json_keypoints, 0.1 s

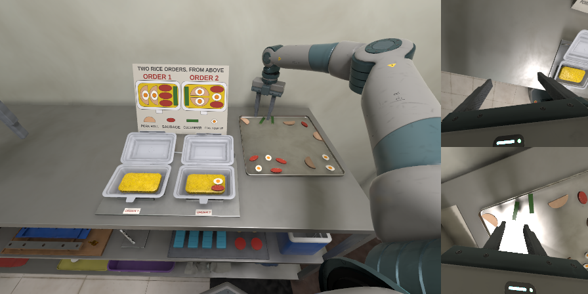R 732 -443 883, -1 1 -100, -72 -69 0, 49. L 645 427 1053, 0 0 -100, 0 -100 0, 128. Base. Head -19 44. Camera 134 -27 1347, 68 -23 -69, -32 -95 0
{"right": {"points": [733.5, -444.3, 1002.7, 757.5, -419.1, 882.8, 707.2, -466.9, 882.7]}, "left": {"points": [645.6, 427.0, 1173.1, 645.5, 353.1, 1053.0, 645.3, 501.1, 1053.1]}, "base": [0.0, 0.0, 0.000], "head": [-0.330, 0.762]}

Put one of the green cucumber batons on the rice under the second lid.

{"right": {"points": [758.2, -468.9, 982.4, 784.7, -446.4, 862.4, 732.4, -492.4, 862.4]}, "left": {"points": [645.7, 427.2, 1172.8, 645.6, 353.3, 1052.8, 645.4, 501.3, 1052.9]}, "base": [-0.2, 0.0, 0.000]}
